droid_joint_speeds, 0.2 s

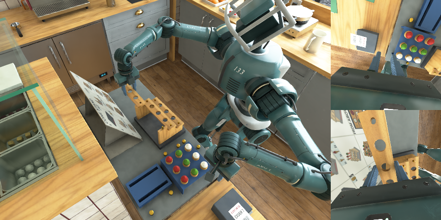R joints 103 22 -101 65 -77 89 -70, 574 -137 197, 0 0 -100, -92 -38 0, 45. L joints 134 89 -118 122 99 -103 58, 328 390 217, 1 0 -100, 41 -91 0, 29. Torso joints 419. Base. Camera 574 653 966, -14 -62 -77, -97 24 -1

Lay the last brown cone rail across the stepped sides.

[0.09, -0.23, 0.09, 0.36, 0.05, 0.02, 0.55, 0.68, 0.00, 0.00, 0.00, 0.00, 0.00, 0.00, 0.00, 0.74, 0.000, 0.000, 0.000, 0.00]
